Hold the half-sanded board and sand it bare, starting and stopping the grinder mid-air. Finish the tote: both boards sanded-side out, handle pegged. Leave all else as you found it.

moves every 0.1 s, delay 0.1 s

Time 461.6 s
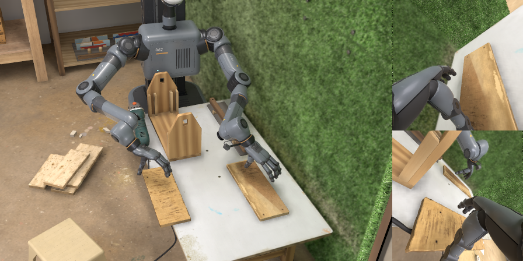C536 R467842638516596476597480484096t518482619i530610621m506608624r482608620e388798725 L579840639518598505427510568096t517522618i530382615m506381617r481380613e561795744

R492501494507514492500t499506503i499491502m500489500r501488500 L515505494503518500500t500503498i500499500m500499500
R492501494507514492500t499510504i499491501m500488500r501489500 L515505495503518501500t500500499i500502503m500503503r500504503e511495503
R492501495507514492500t500513503i499489500m500488500r501488500 L515505495503518501500t500505497i500497499m500498500r500499500
R492502495508514492500i499490499m500488500r501488500 L515505495503518501500m500499499r500499499
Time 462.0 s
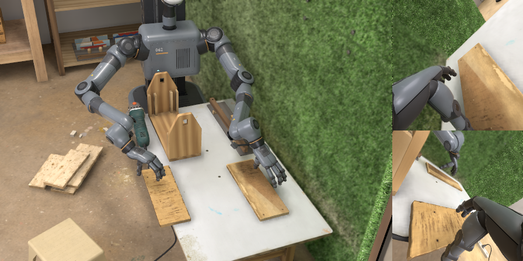C536 R464842635523596483588472462091t517487622i528597625m506594624r483593621e386800727 L585842636519598505448506585096t517524617i530382616m506381618r481381614e565794746

R492502495508514492500t500509500i499490499m500488500r501488500 L513505495503517501500i500498498
R492502494508514492500t500510500i499489500m500488500r501488500e495500504 L509503497502511500500
R492502494508514492500t500510500i499487500m500489500r501489500
R493502495508513492500t500511500i499488500m500495500r500495500
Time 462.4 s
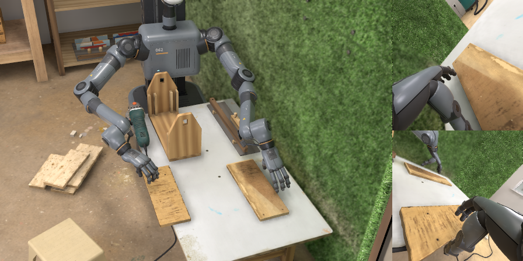C536 R461843633531594489574468441064t517501624i527584624m506579625r485579621e384801729 L591844634519598505468501595096t517526616i531381616m506380617r481380613e565791745

R493502496508513492500t500511500i500495500m500496500r500496500
R493502495509514492500t500511500i500496500
R493502495510513493500t500511500
R494502496510513493500t500502500i500497500m500498500
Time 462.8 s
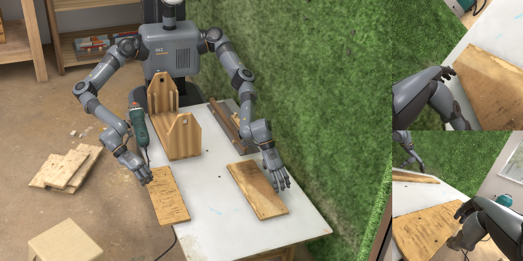C536 R458843631540591494556470423042t517514624i526574625m506572625r485572621e383802731 L591844634520598505469501595096t517526616i531381615m506380617r481380613e565791745

R494502496510513492500t501512498i499491499m500496499
R494503496510513492500t500504500i500499500m500501500
R495503496511512493500t500509498i500497499m500499499
R496502496511512493500t499499500i500504500m500502500
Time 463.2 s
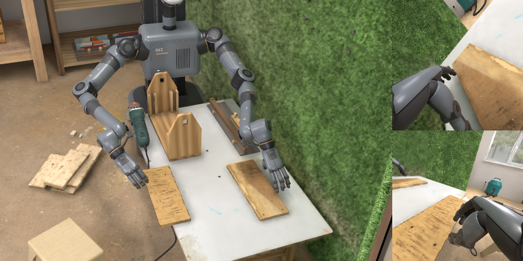C536 R455844630550587499537478410027t517524623i525567624m506569624r485571621e383803732 L591844634520598505469501595096t517526616i531381615m506380617r481380613e565791745

R496502496511512493500
R495503497512511493500i500503501m500501501
R495503497512511493500t500498501
R496502497512511493500
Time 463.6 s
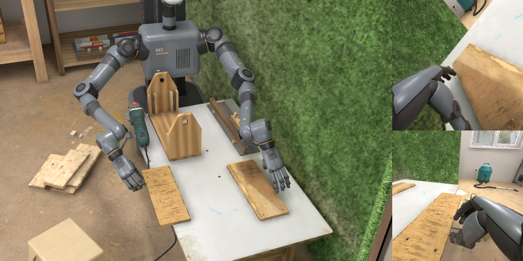C536 R454845628559581504519491402031t517524623i526570624m506571624r485571621e384804732 L591844634520598505469501595096t517526616i531381615m506380617r481380613e565791745

R496503497512511493500
R496503497513510493500
R497502497513510493500
R497502497513510493500
